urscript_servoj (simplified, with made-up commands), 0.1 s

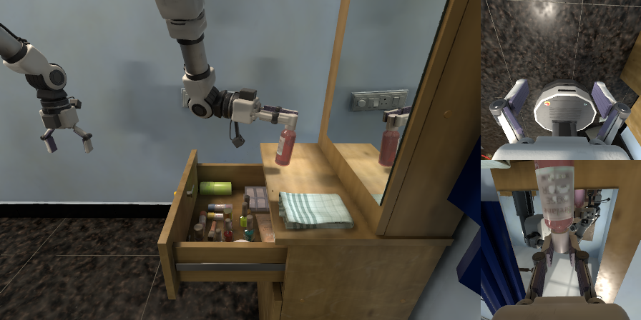R joints 91 11 67 -83 -87 154, 535 -561 804, -27 -96 -10, 96 -27 -3, 23. L joints 89 -18 48 0 -41 18, 646 62 655, 0 0 -100, 0 -100 0, 96. Torso joints 618. Camera -55 -441 1009, 88 0 -48, 0 -100 1
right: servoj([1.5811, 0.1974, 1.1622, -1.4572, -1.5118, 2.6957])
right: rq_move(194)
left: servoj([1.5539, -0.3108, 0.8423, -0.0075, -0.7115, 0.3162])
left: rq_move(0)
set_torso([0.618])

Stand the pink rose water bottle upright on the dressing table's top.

right: servoj([1.5047, 0.2000, 1.1040, -1.4987, -1.5752, 2.7399])
right: rq_move(255)
